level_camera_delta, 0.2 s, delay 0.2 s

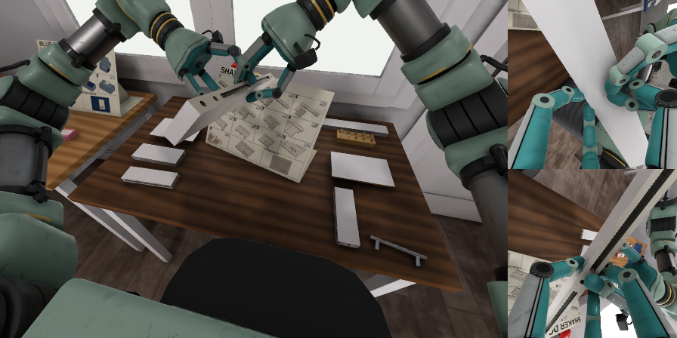R -20 172 368, -69 73 -4, -69 -63 37, 11, tips 0 -21 146, 2 8 145, -9 8 143. L -45 196 365, 70 60 -39, 68 -73 9, 44, tips 0 56 146, 16 -10 144, -10 -12 144. Base. Head 13 48. Camera 529, 0 75 67, 100 0 0

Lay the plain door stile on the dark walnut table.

R501500500500500500489t500524487i483477482m513485489 L499499500500500499503t500502500i502498500m498499500 B500500500
